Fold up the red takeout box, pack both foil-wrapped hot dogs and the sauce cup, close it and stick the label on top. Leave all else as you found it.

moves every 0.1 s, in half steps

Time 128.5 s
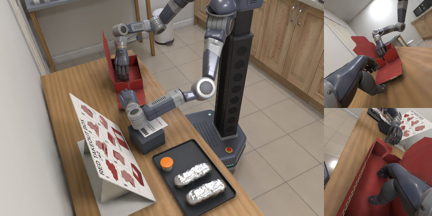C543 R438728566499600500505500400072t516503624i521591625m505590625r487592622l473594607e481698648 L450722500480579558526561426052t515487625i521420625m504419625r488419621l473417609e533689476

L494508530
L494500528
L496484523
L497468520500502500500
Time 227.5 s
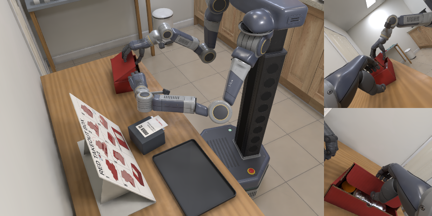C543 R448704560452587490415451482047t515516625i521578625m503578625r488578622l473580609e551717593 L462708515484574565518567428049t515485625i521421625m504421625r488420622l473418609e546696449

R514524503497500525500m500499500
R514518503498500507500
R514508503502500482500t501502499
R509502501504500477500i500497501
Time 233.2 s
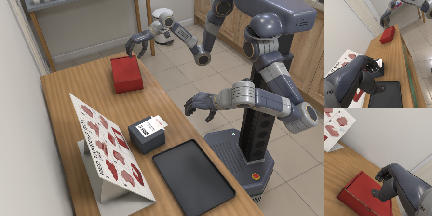C543 R456691551461591484416458466030t515524624i521569626m504569626r488570622l473572609e545715581 L527684431484598513576521438049t515485625i521421625m504421625r488420622l473418609e614683420

B487555502
B486558502
B486560502
B486559502
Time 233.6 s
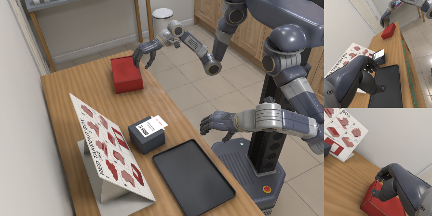C543 R467691526461591484416458465030t515524624i521569626m504569626r488570622l473572609e555715557 L538684406483598513576521439049t515485625i521421625m504421625r488420622l473418609e625683396

B486556502
L501498504 B487551502
B489545502
B492536502
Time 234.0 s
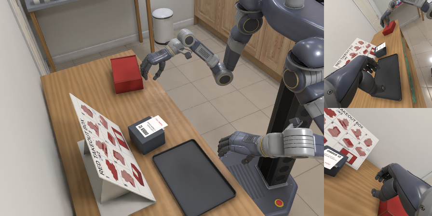C543 R477691503461591484416458464030t515524624i521569626m504569626r488570622l473572609e565715535 L550684384483598514577522439049t515485625i521421625m504421625r488420622l473418609e636683375

B494526501
B496516501
hold
hold
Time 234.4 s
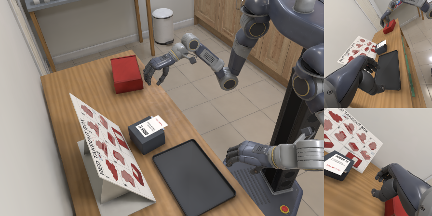C543 R480691496461591484417458464030t515524624i521569626m504569626r488570622l473572609e569715528 L553684376483598513577522440049t515485625i521421625m504421625r488420622l473418609e640683367

hold
hold
hold
hold
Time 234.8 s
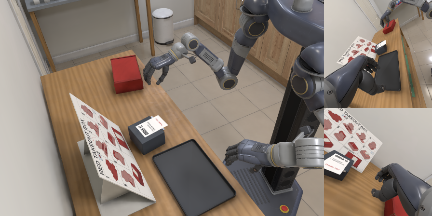C543 R480691496462591483417458464030t515524624i521569626m504569626r488570622l473572609e568715528 L553684377483598513577521440049t515485625i521421625m504421625r488420622l473418609e640683368

hold
hold
R523510476492496514500
R546520446487492526500
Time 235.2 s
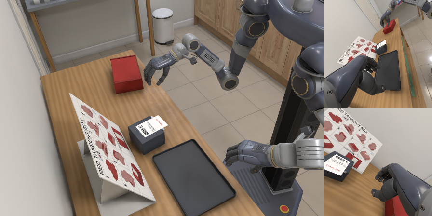C543 R481692494458589481419454464030t515524624i521569626m504569626r488570622l473572609e573716528 L553684377483598513577521440049t515485625i521421625m504421625r488420622l473418609e640683368

R557524436483490530500
R555522436483490530500
R552524435483490530500
R549526437483488530500
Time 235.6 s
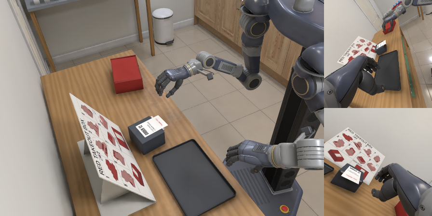C543 R493697479442574467434433465030t515524624i521569626m504569626r488570622l473572609e600717530 L553684377483598513577521440049t515485625i521421625m504421625r488420622l473418609e640683368

R543532439483488530500
R536538442483490530500
R518536463487494522500
R501530485493498511500
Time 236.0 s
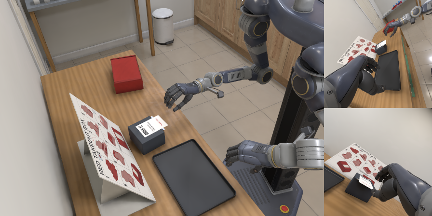C543 R500704466431557456451418469030t515524624i521569626m504569626r488570622l473572609e612714536 L553684377483598513577521440049t515485625i521421625m504421625r488420622l473418609e640683368

R493526492496498506500
R492526495496498506500
R493524492496498506500
R493524492496498506500
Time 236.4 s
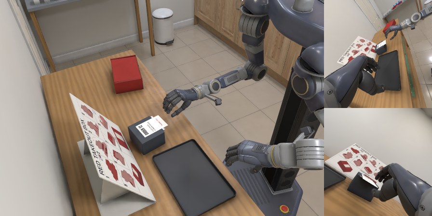C543 R498710464429553453456415471030t515524624i521569626m504569626r488570622l473572609e606715543 L553684377483598513577521440049t515485625i521421625m504421625r488420622l473418609e640683368

R495520493497498508500
hold
hold
hold
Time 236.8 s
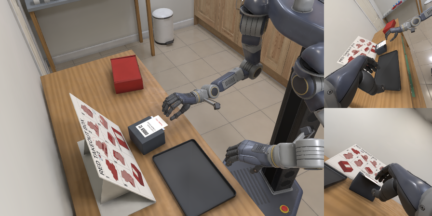C543 R497712463428550452459413472030t515524624i521569626m504569626r488570622l473572609e602715546 L553684377483598513577521440049t515485625i521421625m504421625r488420622l473418609e640683368

R503500501
hold
hold
R500500500
hold
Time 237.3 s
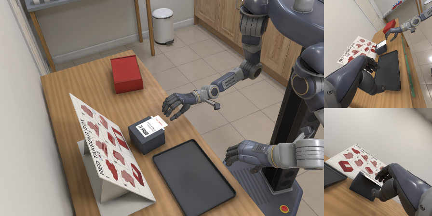C543 R497713463428550452459413472030t515524624i521569626m504569626r488570622l473572609e602715546 L553684377483598513577521440049t515485625i521421625m504421625r488420622l473418609e640683368

hold
R475498484
R449496468
R454498468
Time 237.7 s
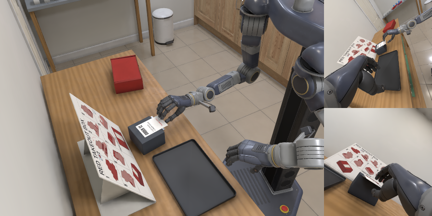C543 R490712458428550452459413472030t515524624i521569626m504569626r488570622l473572609e598717541 L553684377483598513577521440049t515485625i521421625m504421625r488420622l473418609e640683368

R471500481
R487498494
hold
hold
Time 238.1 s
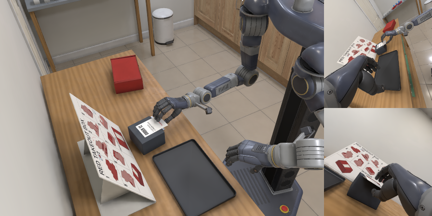C543 R487712456428550452459413472030t515524624i521569626m504569626r488570622l473572609e595717536 L553684377483598513577521440049t515485625i521421625m504421625r488420622l473418609e640683368

Rt500504500i500495500m500495500r500495500l500496500
Rt500505500i500494500m500494500l500495500
Ri500494500m500494500r500494500l500495500
Rt500504500i500494499m500494499r500494500l500495500
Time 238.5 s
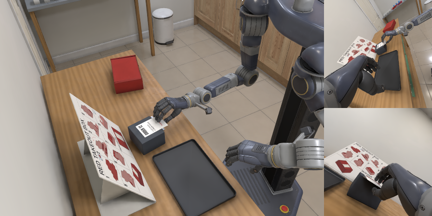C543 R487712456428550452459413472019t515529624i521563626m504563626r488564622l473567609e595717536 L553684377483598513577521440049t515485625i521421625m504421625r488420622l473418609e640683368

Rt500504500i500494500m500494500r500494500l500495500
Ri500494500m500495500r500494500l500495500
Rt500504500i500495500m500495500r500494500l500495500
Rt500504500i500494500m500495500r500494500l500495500
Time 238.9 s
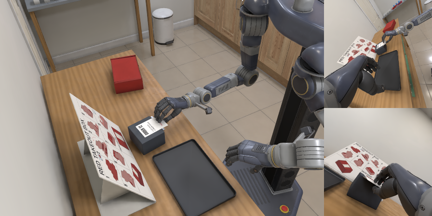C543 R487712456428550452459413472008t515533624i521556626m504556625r488557622l473561609e595717536 L553684377483598513577521440049t515485625i521421625m504421625r488420622l473418609e640683368

Rt500504500i500494500m500495500r500494500l500495500
Rt500504500i500495500m500495500r500495500l500495500
Rt500504500i500499499m500499499l500495500
Rt500501500i500497499m500499499r500496499l500494500
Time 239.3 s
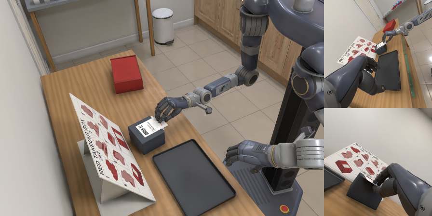C543 R487712456428550452459413472003t515536625i521553626m504554626r487551622l473554609e595717536 L553684377483598513577521440049t515485625i521421625m504421625r488420622l473418609e640683368

Rt501516494i499489496m500495497r500495499l500494500
Rt503530485i498480491m501490495r501495498
Rt505539477i497475487m501487493r501494497
R501504502499500498500t505535479r502492496
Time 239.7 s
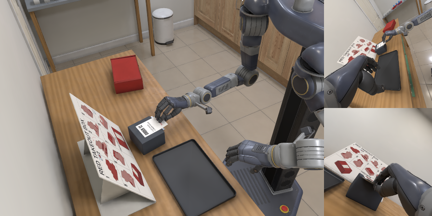C543 R487711456427549452459413472000t516541623i522551626m505552625r487550622l473549609e595717536 L553684377483598513577521440049t515485625i521421625m504421625r488420622l473418609e640683368

Ri497475487m500487493
Rt505534480
Rr501493496
R501506502
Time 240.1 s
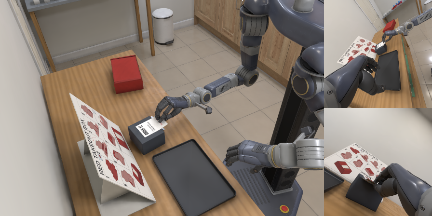C543 R487711456427549452460413473000t515541623i521551626m502552625r487550622l473549609e595717536 L553684377483598513577521440049t515485625i521421625m504421625r488420622l473418609e640683368

R497492499
R492476497
R492468497e491502482
R493468498e491502488
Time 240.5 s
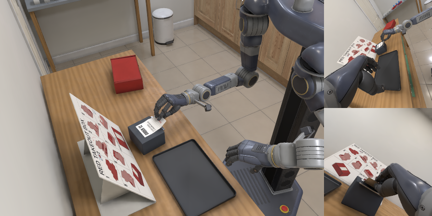C543 R485706455428550452459413472000t515542622i521550625m502551625r488546619l473549609e594718533 L553684377483598513577521440049t515485625i521421625m504421625r488420622l473418609e640683368

R496476500t505533481r501498499e494502489
R499480503501502497500e506502476
R498474501499500498500e514500458
R496458500499500503500e512498446
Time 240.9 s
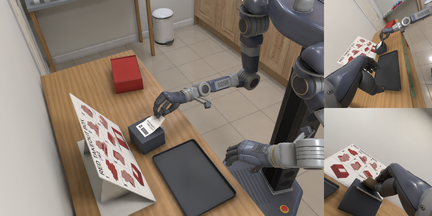C543 R485702455429551452457414472000t515542622i521551626m502551625r489545619l473549609e595718529 L553684377483598513577521440049t515485625i521421625m504421625r488420622l473418609e640683368

R493440498e509496433
R485452523499502503500e501498452
R471474564500506500500t505532482i497475486m503488493e492500484
R460484588500508500500e488500492
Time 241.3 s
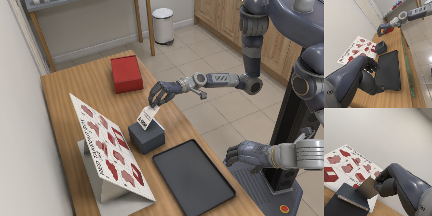C543 R479693463427550454457414473000t515542622i521551626m502551625r489545619l473549609e595718519 L553684377483598513577521440049t515485625i521421625m504421625r488420622l473418609e640684368

R458486593498510501500
R457484591498510501500
R457484589500510500500
R459486588500510500500
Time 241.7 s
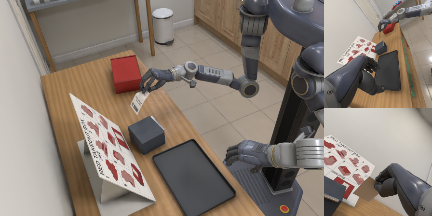C543 R469690483424550459456413477000t515542622i521551626m502551625r489545619l473549609e591717513 L553684377483598513577521440049t515485625i521421625m504421625r488420622l473418609e640683368

R459486590500510500500e453486449
R457484591500510500500
R457484591500510500500
R459488590500510500500t504531483m504487493
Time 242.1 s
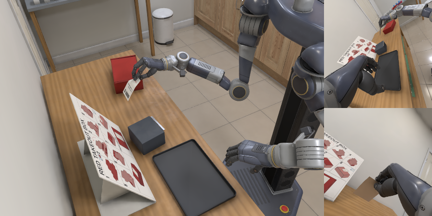C543 R459687503421550465454413480000t515542622i521551626m502551625r489545619l473549609e578713504 L553684377483598513577521440049t515485625i521421625m504421625r488420622l473418609e640684368

R460488592500510500500
R463490593500510500500e429476493
R465494594500510500500e430474501
R468498596500510500500e434476512
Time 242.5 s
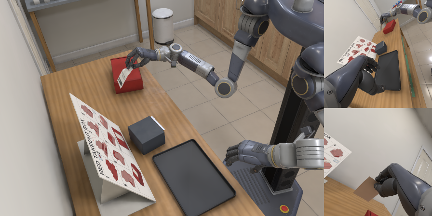C543 R450686523419550471453414483000t515542622i521550625m501551625r489545619l473549609e563708502 L553684377483598513577521440049t515485625i521421625m504421625r488420622l473418609e640683368

R470502597500510500500i497474486m504486492e438478521
R472502596500510500500e442478528
R474502595500510500500e444476534
R474504595500510500500e446474538
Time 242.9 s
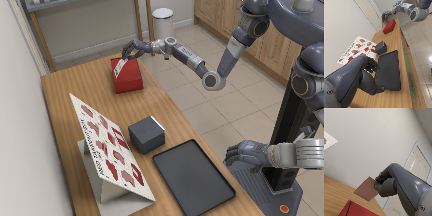C543 R444686544417550477451414487000t515542622i521550626m503550625r489545619l473549609e550703508 L553684377483598513577521440049t515485625i521421625m504421625r488420622l473418609e640683368

R474504595501510502500m502488492e448474543
R477502581501510502500
R484502560
R493500533500504500500
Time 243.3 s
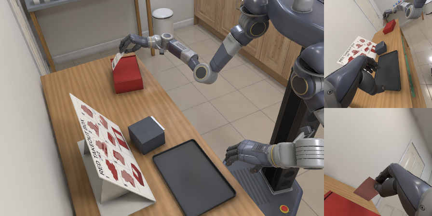C543 R439687560415550481451413489000t515542622i521550626m504551625r489545619l473549609e541698517 L553684377483598513577521440049t515485625i521421625m504421625r488420622l473418609e640684368

R501498513
hold
R502500499
hold
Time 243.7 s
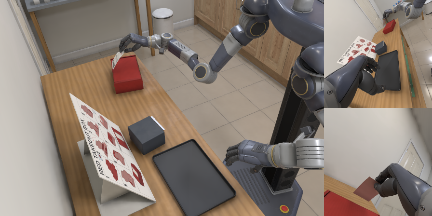C543 R439687560415550482451413489000t515542622i521550626m504551625r489545619l473549609e540698517 L553684377483598513577521440049t515485625i521421625m504421625r488420622l473418609e640684368

R502512499
R503530501499500498500
R507538502
R511538502
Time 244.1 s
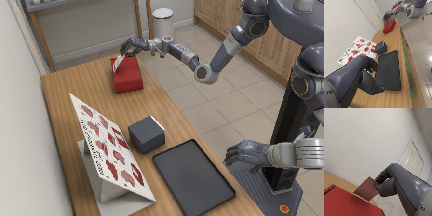C543 R439694560416551482451414490000t515542622i521550626m504551625r489545619l473549609e542699517 L553684377483598513577521440049t515485625i521421625m504421625r488420622l473418609e640684368

R519536504
R524532506
R526532505500498500500
R526530505
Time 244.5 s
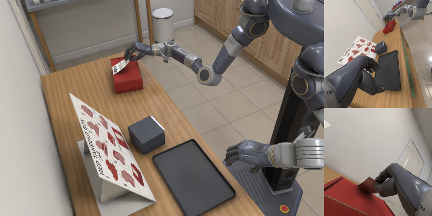C543 R444701561416551481451414489000t515542622i521550626m504551625r489545619l473549609e545703518 L553684377483598513577521440049t515485625i521421625m504421625r488420622l473418609e640684368

R527530509
R526530507t503527486i498476487m501489493
R514516503501500491500t501513495i499489495m500495497e506502498
R497494499504500477500t500499500i500501500m499500500e490492497
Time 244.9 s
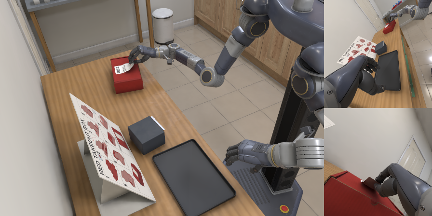C543 R448706562418555481446416489000t515541622i521551626m505552625r489545619l473549609e549705518 L553684377483598513577521440049t515485625i521421625m504421625r488420622l473418609e640683368

R489478498507500467500t500498500i500502500m499501500r500502500l500502500
R487476499508500465500t500497500i500503500m500503500r500504500l500504500
R491484499507500467500t500496500i500503500m500504500r500505500l499505500
R494494500507500467500t500489501i500512500m499511500r500512501l500514500
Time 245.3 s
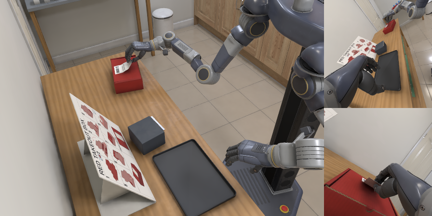C543 R446703561435575485427434484002t515538622i521554626m504555625r489549619l472554609e544701519 L553684377483598513577521440049t515485625i521421625m504421625r488420622l473418609e640683368

R496502501507500467500t500484501i500513500m500512500r499516502l500513500
R496504500507500467500t500484501
R496504500507500467500t500487501m500505500r499509502l500507500
R496502500507500467500t500492501
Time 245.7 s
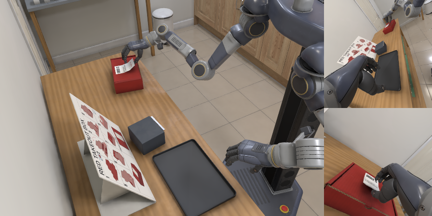C543 R445705561456589489413455481031t515520624i521566626m504566625r488565621l473567609e538697521 L553684377483598513577521440049t515485625i521421625m504421625r488420622l473418609e640683368

R497504499508500465500
R498504501508500465500t500499501r500501500
R496506501507500467500t500501500r500501500
R496506500507500467500t500503500
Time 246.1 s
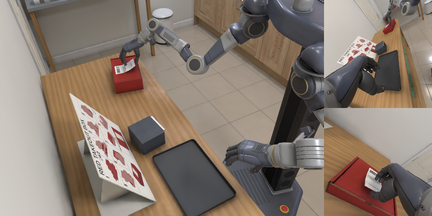C543 R445707561481598495404480479033t515518625i521567626m504567625r488567622l473569609e532691525 L553684377483598513577521440049t515485625i521421625m504421625r488420622l473418609e640683368

R496508500507500467500t500504500e470462511
R496508500507500467500t500505500
R496508500507500467500t500504500
R496508500507500467500t500504500
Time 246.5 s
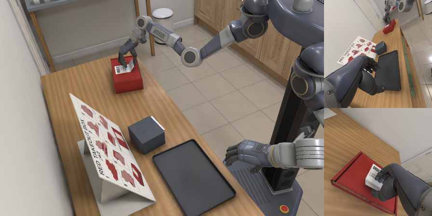C543 R444709561506600500403506479028t515523625i521567626m504567625r488567622l473569609e526682528 L553684377483598513577521440049t515485625i521421625m504421625r488420622l473418609e640684368

R496510500507500467500
R496510500508500469500t499500500i500503500m500503501r500503500l500503500
R501508502507500478500t499491499i500511499m500511500r500512500l500512500
R505504502503500490500t499481499i500519500m500517500r500515500l500516500
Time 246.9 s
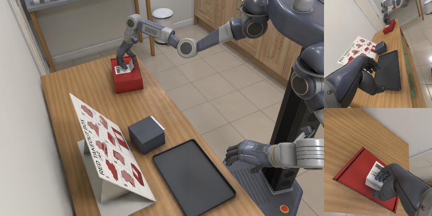C543 R444710561526597505406526479031t515523624i521568624m504570624r487574622l472576610e521673533 L553684377483598513577521440049t515485625i521421625m504421625r488420622l473418609e640684368

R508504503t499477498i500522500m500517500r500513500
R510502503t499477499i500524501m500518501r500509500
R509506501t500497500i500521500m500513501r500505500l500504500
R507508502t500505501i500518499m500510500
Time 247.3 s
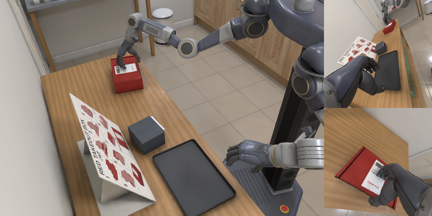C543 R446709562525597505406526480068t515503624i521584625m504587625r487585622l472587610e522673533 L553684377483598513577522440049t515485625i521421625m504421625r488420622l473418609e640684368

R504510500
R504510500m500504500
R506510500i500511499m500502501
R507510502m500500501
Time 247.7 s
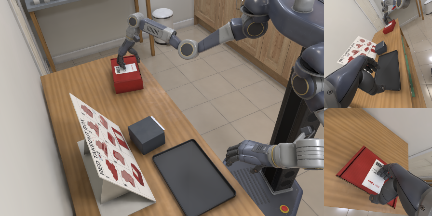C543 R447709562525597505405525480068t515508624i521590625m504591625r487585622l472588610e522674533 L553684377483598513577521440049t515485625i521421625m504421625r488420622l473418609e640684368

R506510500i500508499m500499501
Ri500505500m500497501
Ri500503500m500496501
R504510500i500502500m499496501
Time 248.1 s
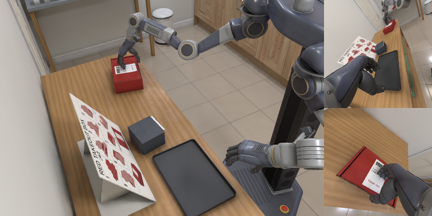C543 R447708562525597505405525480067t515508624i521591625m504588626r487585622l472588610e522675532 L553684377483598513577521440049t515485625i521421625m504421625r488420622l473418609e640684368

Ri500501500m500497500
R500502500498500507500i501500500
R494490500495500521500i501498501
R478486493494500528500i501498501
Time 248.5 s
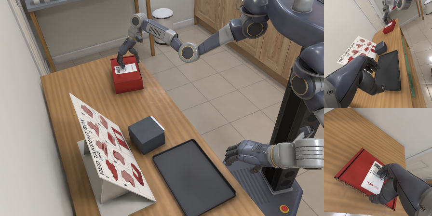C543 R445707562515599503403515479066t515508624i521591625m504586626r487585622l472588610e523677531 L553684377483598513577521440049t515485625i521421625m504421625r488420622l473418609e640684368

R464492484494500530500i500495501
R466512483496500523500i499495500
R481534490497500514500
R495532498
